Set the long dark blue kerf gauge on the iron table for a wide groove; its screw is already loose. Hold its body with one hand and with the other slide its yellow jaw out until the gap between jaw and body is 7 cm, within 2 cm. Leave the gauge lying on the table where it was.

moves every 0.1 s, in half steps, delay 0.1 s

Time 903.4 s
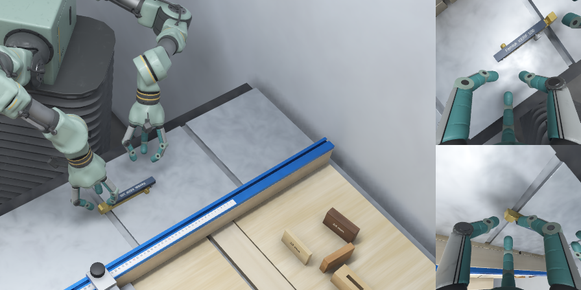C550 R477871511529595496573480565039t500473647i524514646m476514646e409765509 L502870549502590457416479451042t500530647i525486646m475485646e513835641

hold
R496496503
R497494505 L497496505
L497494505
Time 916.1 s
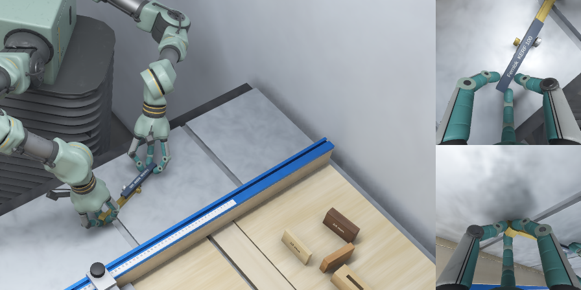C550 R479880502528596504549482585012t500490646i514508646m486507646e407780497 L505880547499590457411480460030t500522646i522487646m481489646e512840641

R491496504500506500500 L497438507t500504500
R482496503500514500500 L498438509
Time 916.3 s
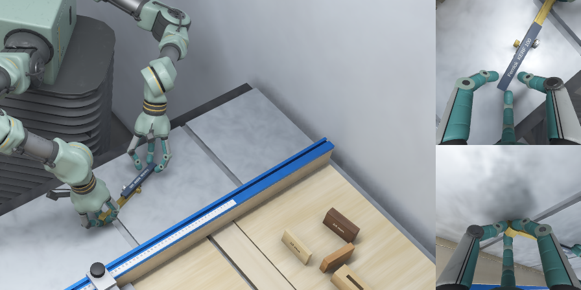C550 R479880502528596504549482585012t500490646i514508646m486507646e407780497 L506877547499590457411480460040t500528646i525486647m476486646e513838641

R466496503500526500500t500508496i483494491 L498446511
R451496501500536500500 L498452513
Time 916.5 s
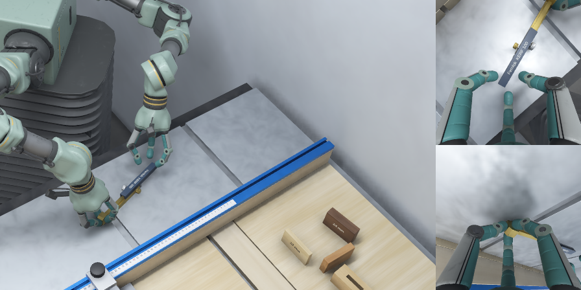C550 R478880502528596503552482583012t500490645i514508646m486507646e406779498 L505871547499590457411480460042t500529646i525486646m475486646e513834641

R445498501500538500500 L499458515
R449498500500536500500 L499460515
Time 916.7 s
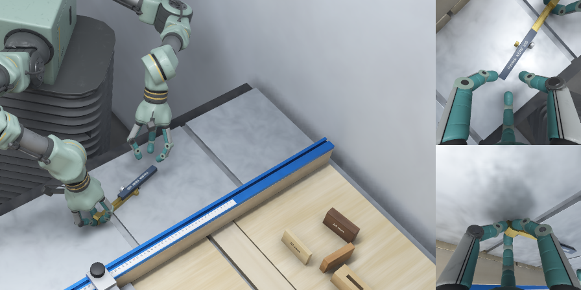C550 R475880502528596501560482578012t500490645i514508646m486507646e405777500 L505867548499590457411480460042t500529646i525485646m475486646e514831641

R464498501500528500500 L497464517
R476498501500520500500 L499470515
